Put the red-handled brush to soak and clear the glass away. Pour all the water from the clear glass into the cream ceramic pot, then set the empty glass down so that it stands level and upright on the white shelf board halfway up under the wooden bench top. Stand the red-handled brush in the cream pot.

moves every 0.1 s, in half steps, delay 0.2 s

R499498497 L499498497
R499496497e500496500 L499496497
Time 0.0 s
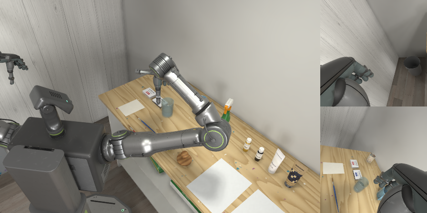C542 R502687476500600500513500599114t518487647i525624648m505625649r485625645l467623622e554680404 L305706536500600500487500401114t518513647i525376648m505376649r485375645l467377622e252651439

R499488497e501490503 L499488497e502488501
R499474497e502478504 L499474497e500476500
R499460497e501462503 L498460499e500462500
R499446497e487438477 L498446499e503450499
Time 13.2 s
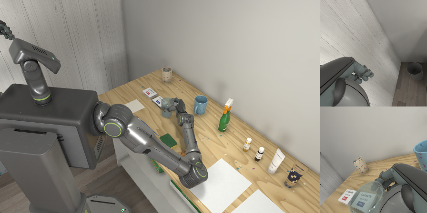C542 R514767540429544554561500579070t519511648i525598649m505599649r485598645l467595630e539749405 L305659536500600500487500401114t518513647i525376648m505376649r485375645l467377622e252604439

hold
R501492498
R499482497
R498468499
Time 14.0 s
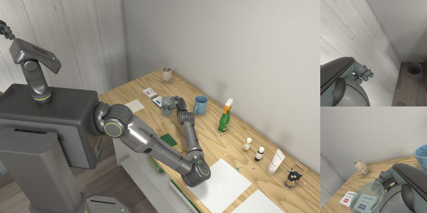C542 R514761540429544554561500579070t518511648i525598649m505600649r485598645l467595630e543745405 L305659536500600500487500401114t518513647i525376648m505376649r485375645l467377622e252604439

R497466498
hold
hold
R499494497
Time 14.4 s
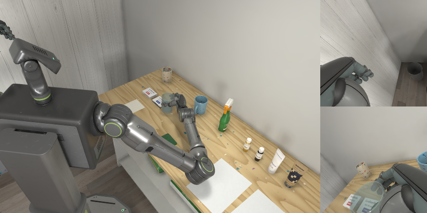C542 R514756540429544554561500579070t518511648i525598649m505600649r485598645l467595630e546741405 L305659536500600500487500401114t518513647i525376648m505376649r485375645l467377622e252604439

hold
hold
hold
R503492507
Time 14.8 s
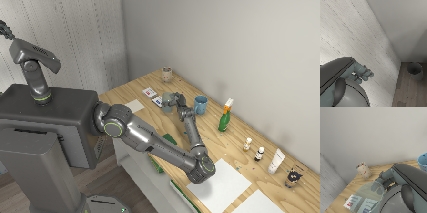C542 R514756540429544554561500579070t518511648i525598649m505600649r485598645l467595630e546740405 L305659536500600500487500401114t518513647i525376648m505376649r485375645l467377622e252604439

R508488517500502500500
R513482531500504500500
R518478538500506500500
R524474550500506500500
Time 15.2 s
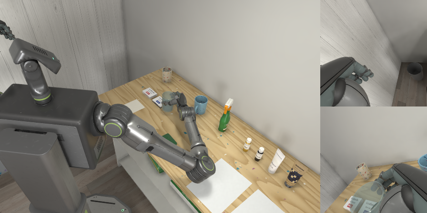C542 R515754543429544555561500579070t518511648i525598649m505600649r485598645l467595630e547741408 L305659536500600500487500401114t518513647i525376648m505376649r485375645l467377622e252604439

R529468561501508498500
R537462571500510500500
R542458581500512500500
R545454591500514500500
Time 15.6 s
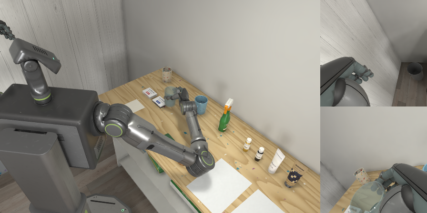C542 R520750553431544558564500576070t518511648i525598649m505600649r485598645l467595630e547741417 L305659536500600500487500401114t518513647i525376648m505376649r485375645l467377622e252604439

R545450598500516500500
R542448603499516497500
R537448607499514497500
R531450612499514497500
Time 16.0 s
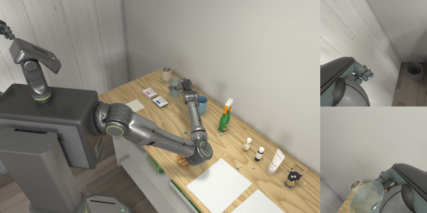C542 R528743569436544563570501571070t518511648i525598649m505600649r485598645l467595630e546741433 L305659536500600500487500401114t518513647i525376648m505376649r485375645l467377622e252604439

R524454615500514500500
R520466617498518499500
R520484617498522499500
R527516607497530498500
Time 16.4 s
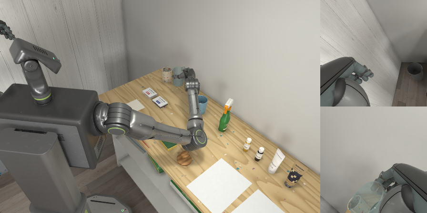C542 R534736589441545567575501566070t518511648i525598649m505600649r485598645l467595630e541741454 L305659536500600500487500401114t518513647i525376648m505376649r485375645l467377622e252604439

R532546592496538499500
R531570579497542498500
R523578571501542496500
R501558563499530490500
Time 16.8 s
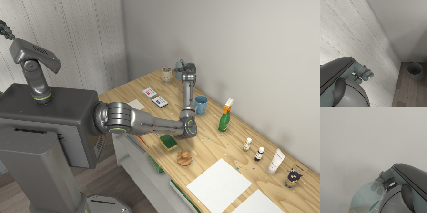C542 R540742606454547576586502551070t518511648i525598649m505600649r485598645l467595630e531744470 L305659536500600500487500401114t518513647i525376648m505376649r485375645l467377622e251604439

R480530554495518482500i499485498r501495499
R470504540488508475500
R469492528484504470500
R473488515482502469500
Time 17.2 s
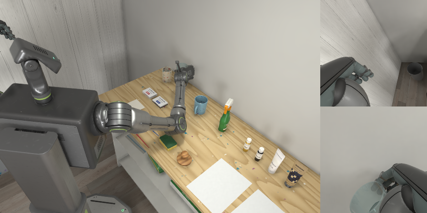C542 R539750616468552580592496539070t517511648i525598649m505599649r485598645l467595630e519747481 L305659536500600500487500401114t518513647i525376648m505376649r485375645l467377622e251604438

R476488510482502469500
R480490508485500473500
R483490508487500479500
R487492506490500483500
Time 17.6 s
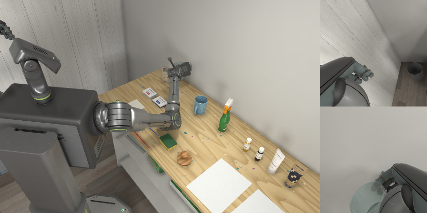C542 R536749619479564574590484539070t518511648i524598649m504599649r485598645l467595630e514747487 L305659536500600500487500401114t518513647i525376648m505376649r485375645l467377622e251604438

R491492503492500487500
hold
hold
hold
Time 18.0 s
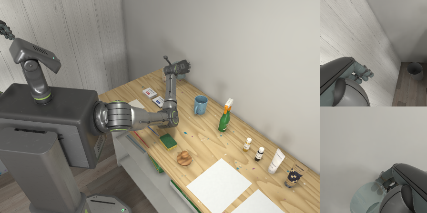C542 R534749620484569570589479541070t518511648i524598649m504599649r485597645l467595630e511746489 L305659536500600500487500401114t518513647i525376648m505376649r485375645l467377622e251604438

hold
R496494499498500496500
R493494503494500491500
R488492504490500483500
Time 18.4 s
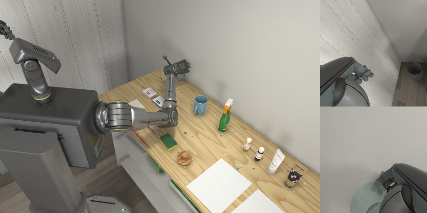C542 R534749620485570570589478541070t518511648i524598649m504599649r485597645l467595630e511746490 L305659536500600500487500401114t518513647i525376648m505376649r485375645l467377622e251604438

R486490507486502478500
R480488508482502473500
R478490512477502470500
R479492510476502467500
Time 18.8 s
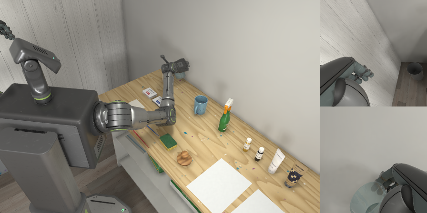C542 R532749621493576565586472542070t518511648i524597649m504599649r485597645l467595630e507745494 L305659536500600500487500401114t518513647i525376648m505376649r485375645l467377622e251604438

R479492510476502467500
R480494508476502467500
R480492508476500467500
R482494509478500468500
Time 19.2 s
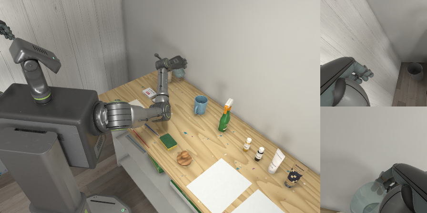C542 R529748623509584554581463546070t518511648i524597649m504599649r486597644l467595630e500743500 L305659536500600500487500401114t518513647i525376648m505376649r485375645l467377622e251604438

R483494508481500471500
R487496506483500472500
R488496504485500473500
R488496504485500476500
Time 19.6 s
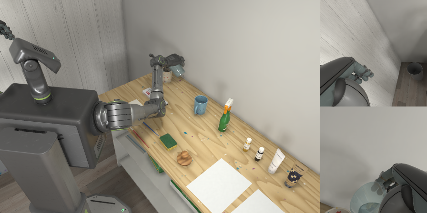C542 R527748624524587543573455551070t518511648i524597649m504599649r486597644l467595630e493741505 L305659536500600500487500401114t518513647i525376648m505376649r485375645l467377622e251604438

R489496502485500476500
R489496505485500476500
R491494503485500476500
R491494503485500476500
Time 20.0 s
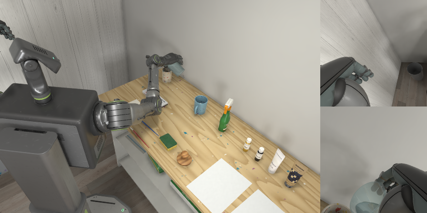C542 R526748625536586536566449555070t519511648i524597649m504599649r486597644l467595630e488740507 L305659536500600500487500401114t518513647i525376648m505376649r485375645l467377622e251605438

R492496502485500476500
R494494501485500476500
R494494501485500476500
R492494502484500477500t498529496i500486499m501492498r500496500
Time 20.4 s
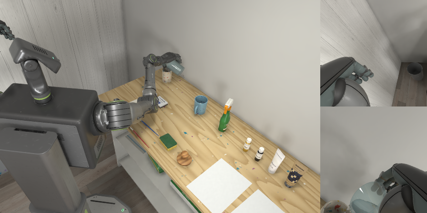C542 R525748626548583528559446559070t519511648i524597649m504599649r486597644l467595630e484739510 L305659536500600500487500401114t518513647i525376648m505376649r485375645l467377622e251605438

R492494502484500477500
R492494502485500476500
R491492503485500476500
R489492502485500476500
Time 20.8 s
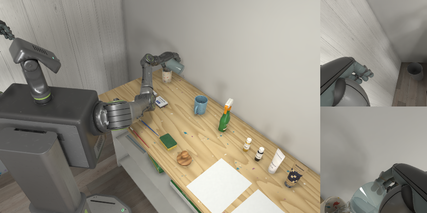C542 R524748626559578521552444564070t519511648i525598649m505599649r486597645l467595630e480737512 L305659536500600500487500401114t518513647i525376648m505376649r485375645l467377622e251604438

R491492503485500476500
R491494503485500476500
R489494505485500476500 L501498496
R488494504485500476500
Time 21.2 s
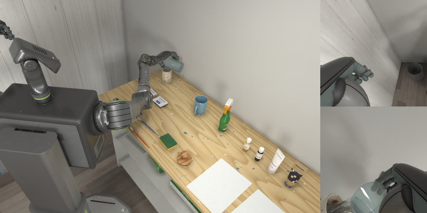C542 R523747627569570515544443569070t519511648i525598649m505599649r486597645l467595630e476735514 L305659536500600500487500401114t518513647i525376648m505376649r485375645l467377622e251605438

R488494504483500474500
R487494506482500473500
R487492506483500472500
R487494506483500474500
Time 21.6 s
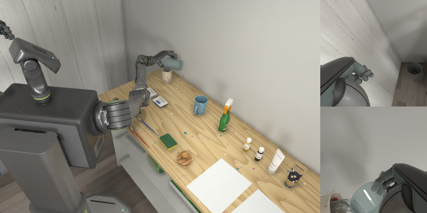C542 R521746628579561508535444575070t519511648i525598649m505599649r486597645l467595630e472732517 L305659536500600500487500401114t518513647i525376648m505376649r485375645l467377622e251605438

R489496502486500478500
R492494502488498482500
R496496499492498487500
R497498498496500492500
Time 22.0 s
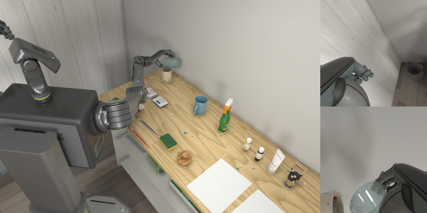C542 R519745629587550503528446580070t519511648i525598649m505599649r486597645l467595630e468729519 L304659536500600500487500401114t518513647i525376648m505376649r485375645l467377622e251604438

hold
Rt497529496
hold
hold
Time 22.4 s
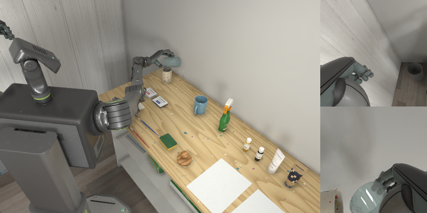C542 R519745630588547503526447581070t518511648i525598649m505599649r486597645l467595630e467728520 L305659536500600500487500401114t518513647i525376648m505376649r485375645l467377622e251604438

R503496495
R504496493504500505500
R508496491507500512500
R512498489513500521500
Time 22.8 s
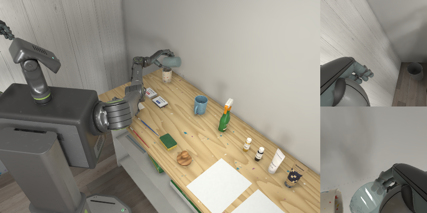C542 R519745630588547503526447580070t518511648i525598649m505599649r486597645l467595630e467728520 L305659536500600500487500401114t518513647i525376648m505376649r485375645l467377622e251604438

R516498487517500528500
R520500485521500533500
R521500483523500537500
R521500483527500539500
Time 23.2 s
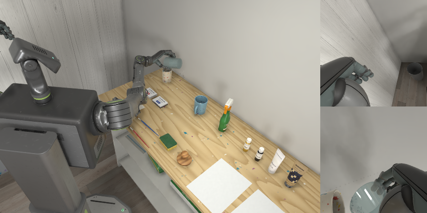C542 R521746628580559507534444576070t518511648i525598649m505599649r486597645l467595630e471732517 L305659536500600500487500401114t518513647i525376648m505376649r485375645l467377622e251604438

R520502485527500539500
R520502485527500539500
R520502485527500539500
R516500487527500539500
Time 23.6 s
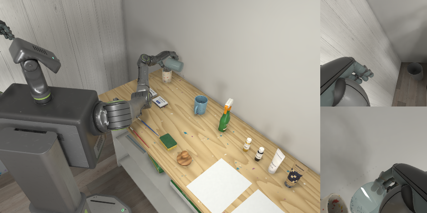C542 R523747627565574518547443567070t517511648i525597649m505599649r486597645l467595630e478736513 L305659536500600500487500401114t518513647i525376648m505376649r485375645l467377622e251605438

R516500487525500541500
R515498488525500541500
R516498487524500540500
R516496487525500538500
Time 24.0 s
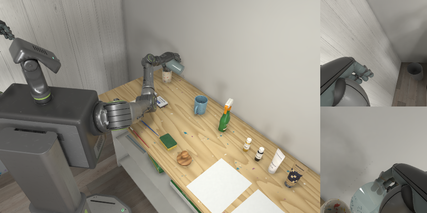C542 R525748626546584530561446558070t517511648i525597649m505599649r486597645l467595630e485739509 L305659536500600500487500401114t518513647i525376648m505376649r485375645l467377622e251605438

R519496486527500539500t500529496
R520496485525500541500
R523496484525500541500
R521496483523500537500
